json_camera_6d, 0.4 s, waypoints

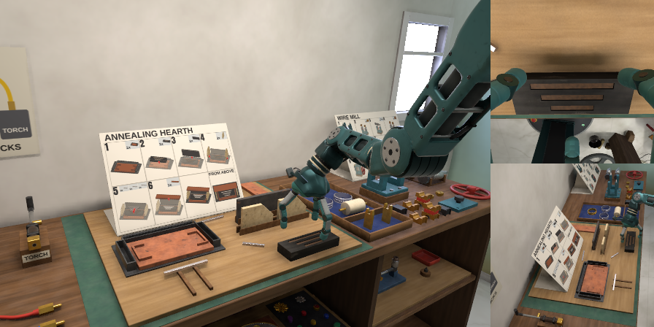R 168 164 967, -3 95 30, 100 3 3, 108, tips 0 -62 153, 54 31 153, -54 31 153. Base. Camera 1320, 3 -95 -30
{"arm": {"position": [0.168, 0.164, 0.967], "rotation": [-0.016, -0.299, 0.954, 0.999, 0.027, 0.026], "gripper": 0.108, "thumb": [0.000, -0.062, 0.153], "index": [0.054, 0.031, 0.153], "middle": [-0.054, 0.031, 0.153]}, "base": [0.000, 0.000, 0.000]}

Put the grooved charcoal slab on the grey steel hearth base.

{"arm": {"position": [0.167, 0.192, 0.973], "rotation": [-0.018, -0.299, 0.954, 0.999, 0.026, 0.028], "gripper": 0.108, "thumb": [0.000, -0.063, 0.153], "index": [0.054, 0.031, 0.153], "middle": [-0.054, 0.031, 0.153]}, "base": [0.000, 0.000, 0.000]}
